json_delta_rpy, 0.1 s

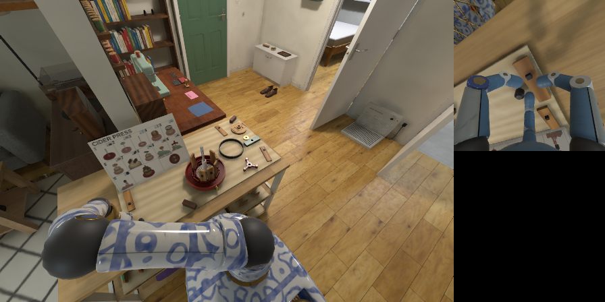R 428 344 55, 0 0 -100, 85 53 1, 25, tips 0 -21 132, 18 10 133, -18 10 132. Base. Camera 5 108 856, 55 -36 -75, -55 -83 0

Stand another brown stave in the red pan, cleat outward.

{"arm": {"position": {"x": 0.3, "y": -0.3, "z": -7.5}, "rotation": {"roll": -0.2, "pitch": 0.7, "yaw": -0.5}}}
